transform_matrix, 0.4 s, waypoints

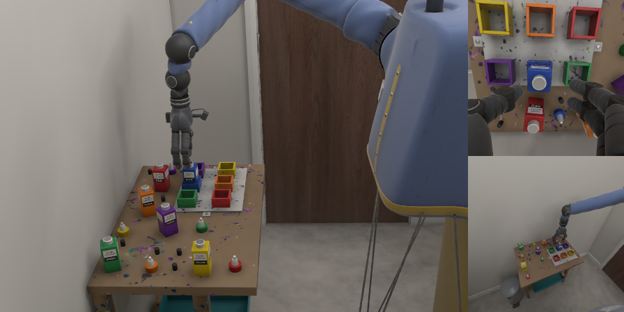R 732 -230 133, 1 5 -100, 3 100 5, 68, tips 0 -46 176, 15 45 178, -15 45 178. Base. Camera 413 1325 946, 9 -88 -46, -100 -7 -6
matrix: -0.999 0.031 0.005 0.732 0.032 0.998 0.053 -0.230 -0.004 0.053 -0.999 0.133; gripper: 0.068; thumb: 0.000 -0.046 0.176; index: 0.015 0.045 0.178; middle: -0.015 0.045 0.178
base: 0.000 0.000 0.000

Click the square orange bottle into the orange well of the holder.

matrix: -0.926 -0.377 -0.013 0.843 -0.377 0.926 0.025 -0.107 0.003 0.029 -1.000 0.129; gripper: 0.070; thumb: 0.000 -0.047 0.176; index: 0.015 0.046 0.178
base: 0.000 0.000 -0.001
